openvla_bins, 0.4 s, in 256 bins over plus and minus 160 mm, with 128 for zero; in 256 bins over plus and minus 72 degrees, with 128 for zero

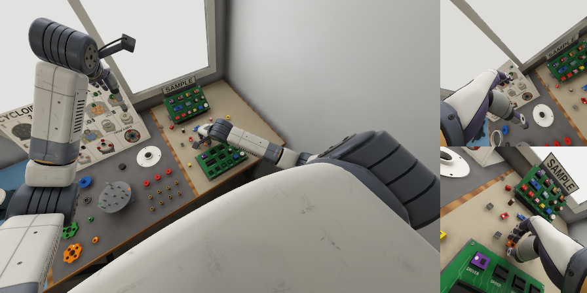R -68 -20 799, 1 52 86, -59 -69 42, 15, tips 15 30 125, 24 61 126, 6 60 126, -10 41 66, -21 39 60. L -313 -157 508, 0 52 86, 53 73 -44, 96, tips 15 12 123, 21 -106 124, 4 -106 125, -13 -107 122, -28 -104 102. Base. Camera 690, 0 -52 -86

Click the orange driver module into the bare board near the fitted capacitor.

130 118 111 128 128 129 0 128 130 128 127 126 128 128 126 127 128 128 125 128 128 126 128 128 128 128 128 128 255 128 128 128 128 128 128 128 128 128 128 128 128 128 128 128 128 128 128
